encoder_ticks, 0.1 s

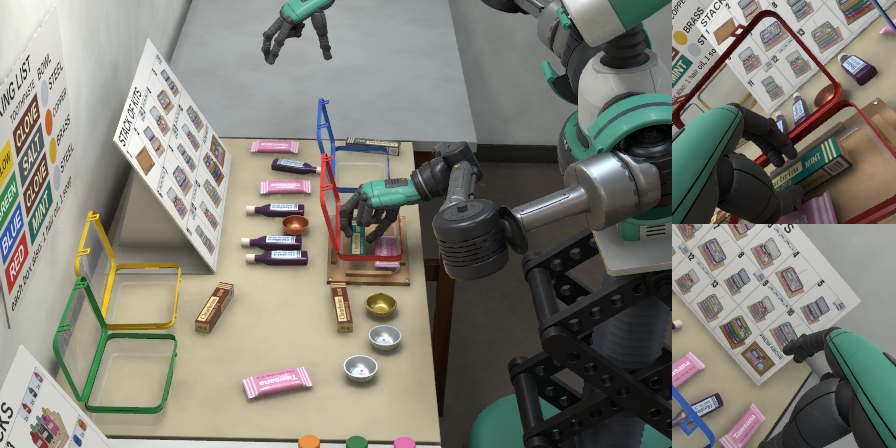R joints 109 71 -83 91 92 -63 2, 599 -346 236, 8 2 -100, 94 33 9, 96, tips 15 -12 123, 23 106 124, 6 106 125, -10 40 66, -21 39 60. L joints 87 24 -102 120 13 -97 98, 479 -11 44, 38 9 -92, -92 2 -38, 25, tips 15 -27 124, 24 -67 126, 6 -67 125, -10 -42 56, -22 -42 51. Torso joints 200. Base. Camera 530 1586 1075, 0 -84 -54, -100 0 1
3287,2852,1101,3087,3091,1333,2068,96,15,-12,123,23,106,124,6,106,125,-10,40,66,-21,39,60,3037,2318,887,3414,2191,948,3166,25,15,-27,124,24,-67,126,6,-67,125,-10,-42,56,-22,-42,51,200,0,0,2048

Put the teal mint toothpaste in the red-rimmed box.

3287,2852,1101,3087,3091,1333,2068,96,15,-12,123,23,106,124,6,106,125,-10,40,66,-20,38,61,3037,2319,886,3415,2191,948,3166,28,15,-25,124,24,-67,126,7,-67,125,-10,-42,56,-21,-41,52,200,0,0,2048
